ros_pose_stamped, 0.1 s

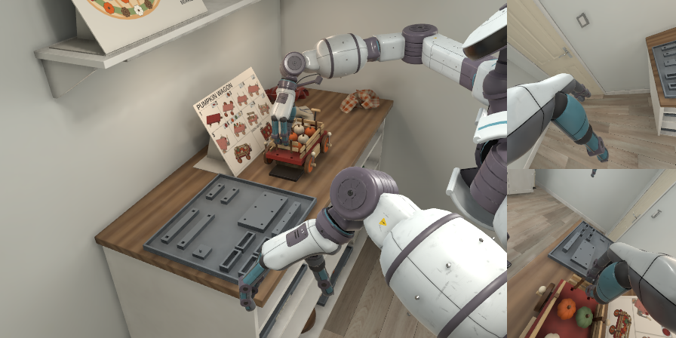R 740 -172 154, 0 1 -100, -1 100 1, 1, tips 21 47 152, 33 69 154, 9 69 154. L 378 538 269, 1 0 -100, -83 -56 -1, 119, tips 21 14 152, 30 -130 154, 6 -130 154. Base. Camera 120 1052 897, 44 -72 -53, -87 -49 -6
right_pose: {position: {x: 0.7399, y: -0.1723, z: 0.1541}, orientation: {x: -0.007, y: 1.000, z: 0.004, w: 0.002}}
right_gripper: {position: 0.0008}
right_thumb: {thumb_x: 0.0214, thumb_y: 0.0474, thumb_z: 0.1523}
right_index: {index_x: 0.0331, index_y: 0.0685, index_z: 0.1544}
right_middle: {middle_x: 0.0093, middle_y: 0.0686, middle_z: 0.1541}
left_pose: {position: {x: 0.3781, y: 0.5380, z: 0.2688}, orientation: {x: -0.884, y: 0.468, z: -0.003, w: 0.002}}
left_gripper: {position: 0.1190}
left_thumb: {thumb_x: 0.0215, thumb_y: 0.0137, thumb_z: 0.1519}
left_index: {index_x: 0.0299, index_y: -0.1296, index_z: 0.1536}
left_middle: {middle_x: 0.0058, middle_y: -0.1301, middle_z: 0.1545}
base: {forward: 0.0000, left: 0.0000, turn_left: 0.000}

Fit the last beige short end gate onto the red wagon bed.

right_pose: {position: {x: 0.7400, y: -0.1724, z: 0.1460}, orientation: {x: -0.007, y: 1.000, z: 0.003, w: 0.000}}
right_gripper: {position: 0.0000}
right_thumb: {thumb_x: 0.0225, thumb_y: 0.0623, thumb_z: 0.1467}
right_index: {index_x: 0.0316, index_y: 0.0603, index_z: 0.1515}
right_middle: {middle_x: 0.0079, middle_y: 0.0606, middle_z: 0.1503}
left_pose: {position: {x: 0.3787, y: 0.5384, z: 0.2688}, orientation: {x: -0.884, y: 0.468, z: -0.003, w: 0.002}}
base: {forward: 0.0001, left: 0.0000, turn_left: 0.000}
